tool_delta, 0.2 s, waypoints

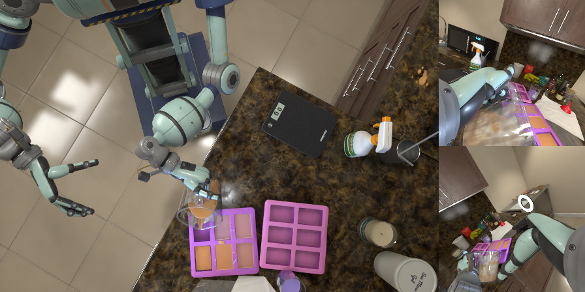R -308 723 -25, 87 49 -5, -4 -4 -100, 96, tips 15 -12 123, 21 106 124, 4 106 125, -13 107 122. L -35 837 -73, 26 53 -80, -96 21 -17, 0, tips 54 -100 78, 22 -40 59, 5 -44 52, -12 -43 51. Camera 1921, 1 99 10, 100 -1 0

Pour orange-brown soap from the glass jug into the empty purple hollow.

R501499500500500500500 L500500503500495502500t500500500i501499499m500499500r500499498
